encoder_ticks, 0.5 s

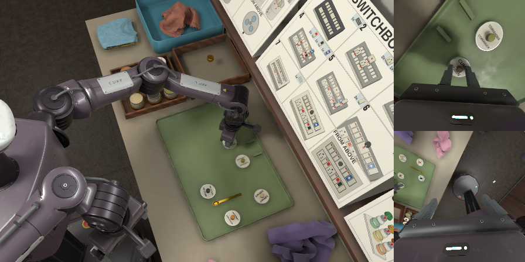R joints 170 24 -119 114 -68 68 -157, 334 -80 491, 0 0 -100, -48 -88 0, 110. L joints 72 44 -91 46 -71 0 74, 562 433 26, 0 0 -100, -30 -95 0, 30. Torso joints 794. Base. Camera 503 -262 1327, -5 48 -87, 99 12 1
3978,2316,691,3349,1271,2819,264,110,2868,2551,1014,2569,1236,2051,2894,30,794,0,0,2048

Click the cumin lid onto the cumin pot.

3978,2316,691,3349,1271,2819,264,110,2867,2551,1015,2568,1236,2051,2898,0,794,0,0,2048
